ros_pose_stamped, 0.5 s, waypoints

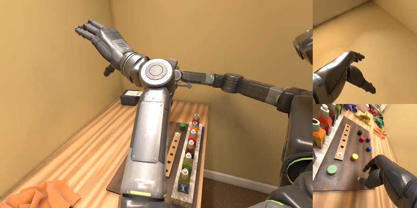R 624 -79 84, -1 0 -100, 3 100 0, 10, tips 15 29 124, 15 64 125, 6 44 74, -10 40 66, -21 39 59. L 604 275 487, 94 0 -34, -34 0 -94, 96, tips 15 12 123, 21 -106 124, 4 -106 125, -13 -107 122, -28 -104 102. Camera 199 528 574, 55 -68 -49, -78 -62 -2
right_pose: {position: {x: 0.6238, y: -0.0785, z: 0.0839}, orientation: {x: -0.017, y: -1.000, z: 0.000, w: 0.006}}
right_gripper: {position: 0.0098}
right_thumb: {thumb_x: 0.0149, thumb_y: 0.0291, thumb_z: 0.1245}
right_index: {index_x: 0.0154, index_y: 0.0644, index_z: 0.1252}
right_middle: {middle_x: 0.0063, middle_y: 0.0436, middle_z: 0.0743}
right_ring: {ring_x: -0.0102, ring_y: 0.0402, ring_z: 0.0657}
right_little: {little_x: -0.0214, little_y: 0.0391, little_z: 0.0594}
left_pose: {position: {x: 0.6044, y: 0.2746, z: 0.4872}, orientation: {x: -0.579, y: 0.579, z: -0.405, w: 0.406}}
left_gripper: {position: 0.0960}
left_thumb: {thumb_x: 0.0151, thumb_y: 0.0120, thumb_z: 0.1231}
left_index: {index_x: 0.0211, index_y: -0.1057, index_z: 0.1242}
left_middle: {middle_x: 0.0040, middle_y: -0.1062, middle_z: 0.1253}
left_ring: {ring_x: -0.0125, ring_y: -0.1069, ring_z: 0.1216}
left_little: {little_x: -0.0281, little_y: -0.1044, little_z: 0.1022}

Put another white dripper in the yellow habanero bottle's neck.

right_pose: {position: {x: 0.6376, y: -0.0807, z: 0.0653}, orientation: {x: -0.015, y: -1.000, z: 0.003, w: 0.001}}
right_thumb: {thumb_x: 0.0152, thumb_y: 0.0299, thumb_z: 0.1245}
right_index: {index_x: 0.0145, index_y: 0.0640, index_z: 0.1261}
right_middle: {middle_x: 0.0062, middle_y: 0.0436, middle_z: 0.0738}
right_ring: {ring_x: -0.0102, ring_y: 0.0402, ring_z: 0.0654}
right_little: {little_x: -0.0212, little_y: 0.0392, little_z: 0.0582}
left_pose: {position: {x: 0.6038, y: 0.2748, z: 0.4875}, orientation: {x: -0.581, y: 0.579, z: -0.404, w: 0.404}}
